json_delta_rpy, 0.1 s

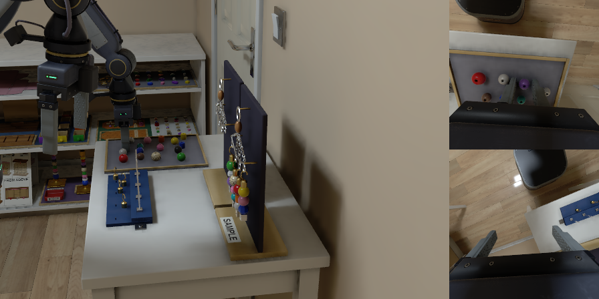R 377 -311 268, -11 2 -99, 30 95 -2, 110. L 458 262 14, -1 0 -100, 1 100 0, 30. Base. Camera 486 -1196 594, 15 91 -38, 99 -16 0

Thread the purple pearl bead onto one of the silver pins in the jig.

{"left": {"grip": 0.15}}
